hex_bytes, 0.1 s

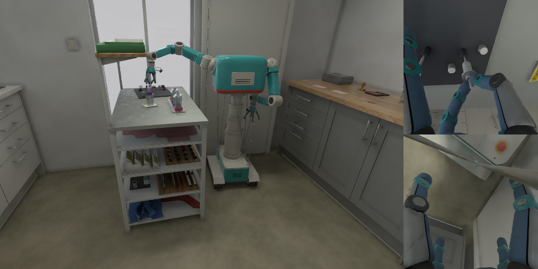R 521 776 2093, 0 100 -1, 8 1 100, 126, tips 0 -73 123, 72 0 123, 0 72 123, -72 0 123. L -425 393 1876, -7 97 -24, 96 0 -28, 2, tips 0 8 122, 89 0 114, 0 -7 122, -88 0 115. Base. Camera 1356, 1 42 91, 100 -2 0

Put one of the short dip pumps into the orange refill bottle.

8008008008008008000008008008008008008008008008008008008007E780878A800800800FFF8008008007DE80080F800800800800800800800800800
